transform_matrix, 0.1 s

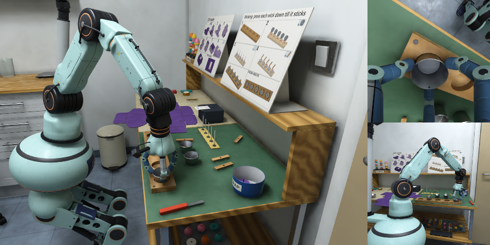R 319 -371 45, 0 9 -100, 0 100 9, 55, tips 0 -34 146, 31 18 147, -31 18 147. Base. Camera 249 -1064 503, 19 91 -38, 98 -21 -1
matrix: -1.000 0.000 -0.003 0.319 0.000 0.996 0.089 -0.371 0.003 0.089 -0.996 0.045; gripper: 0.055; thumb: 0.000 -0.034 0.146; index: 0.031 0.018 0.147; middle: -0.031 0.018 0.147
base: 0.000 0.000 0.000

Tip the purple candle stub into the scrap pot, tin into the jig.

matrix: -1.000 -0.008 -0.004 0.321 -0.009 0.996 0.089 -0.368 0.003 0.089 -0.996 0.064; gripper: 0.087; thumb: 0.000 -0.051 0.146; index: 0.045 0.027 0.147; middle: -0.045 0.026 0.147
